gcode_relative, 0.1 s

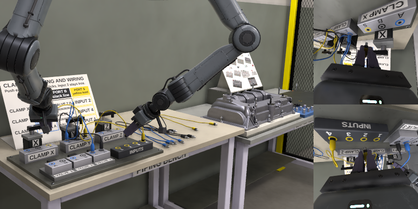R 220 -119 104, 67 24 -71, -35 94 -2, 12. L 398 135 132, 58 -39 -71, 56 83 0, 12. Base. Camera -860 770 537, 70 -68 -22, -69 -72 2

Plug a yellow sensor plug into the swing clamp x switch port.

T1 G91 G1 X-0.3 Y-0.2 Z-0.5 A0.0 B0.0 C0.0 S0.0
T2 G91 G1 X0.3 Y-0.3 Z-8.1 A0.0 B0.0 C0.0 S0.4
